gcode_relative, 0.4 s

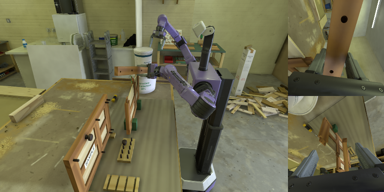R 405 -200 500, 20 35 -91, -93 36 -7, 94. L 499 152 434, 94 -33 -11, 0 -33 94, 50. Base. Camera 358 1207 866, 9 -86 -51, -99 -10 0

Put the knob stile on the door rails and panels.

T1 G91 G1 X0.0 Y0.0 Z0.0 A0.0 B0.0 C0.0 S94.0
T2 G91 G1 X24.6 Y-18.4 Z-26.7 A-11.1 B-0.5 C11.7 S39.6
